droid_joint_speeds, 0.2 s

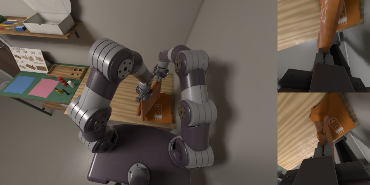R joints -14 44 5 81 1 50 41, 530 -67 1208, 0 2 -100, -46 -89 -1, 8. L joints -30 16 19 115 -1 30 3, 349 27 1208, 0 1 -100, -47 -88 -1, 9. Torso joints 963. Base. Camera 12 10 1825, 53 8 -85, 15 -99 0

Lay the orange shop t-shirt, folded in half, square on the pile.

[0.11, 0.01, 0.01, -0.02, 0.10, -0.08, 0.02, 0.94, -0.01, 0.10, -0.03, -0.13, -0.22, 0.06, 0.06, 0.95, 0.000, 0.000, 0.000, 0.00]
